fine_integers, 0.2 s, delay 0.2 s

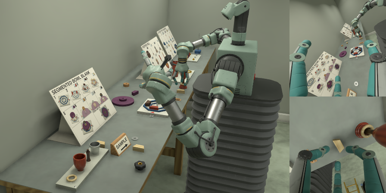R 380 -457 81, 1 -10 -100, -82 -57 5, 49, tips 0 -33 147, 28 16 147, -28 16 147. L 347 334 395, 40 -91 -7, -92 -39 -5, 142, tips 0 82 147, 71 -41 147, -71 -41 147. Base. Camera -27 1539 778, 30 -88 -37, -95 -32 1
38011,-45679,8103,27084,-14208,872,4916,0,-3282,14710,2773,1625,14652,-2848,1624,14661,34721,33372,39498,15493,-10764,14965,14210,0,8201,14657,7109,-4105,14653,-7108,-4103,14653,0,0,0

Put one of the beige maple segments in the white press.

38005,-46448,7552,26847,-14646,849,4907,0,-3345,14715,2755,1624,14656,-2844,1609,14666,34739,33377,39491,15492,-10747,14960,14210,0,8202,14656,7110,-4106,14652,-7111,-4105,14652,0,-1,-4
